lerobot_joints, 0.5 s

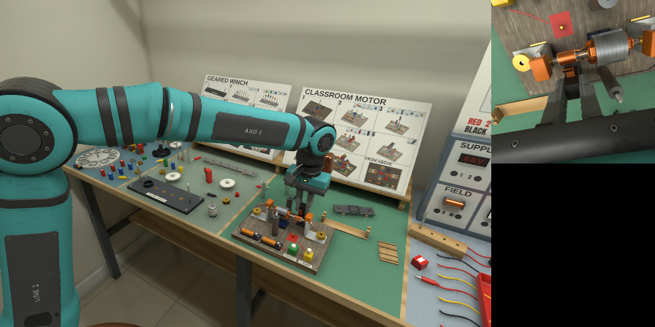R joints 49 8 98 0 73 -33, 500 -510 79, 0 0 -100, 29 96 0, 17. Camera -124 -495 558, 85 21 -49, 25 -97 1
{"j1.pos": 49.3, "j2.pos": 8.5, "j3.pos": 98.4, "j4.pos": 0.3, "j5.pos": 73.1, "j6.pos": -32.8, "grip.pos": 15}

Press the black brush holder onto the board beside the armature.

{"j1.pos": 49.4, "j2.pos": 9.2, "j3.pos": 100.3, "j4.pos": 0.3, "j5.pos": 70.5, "j6.pos": -32.8, "grip.pos": 0}
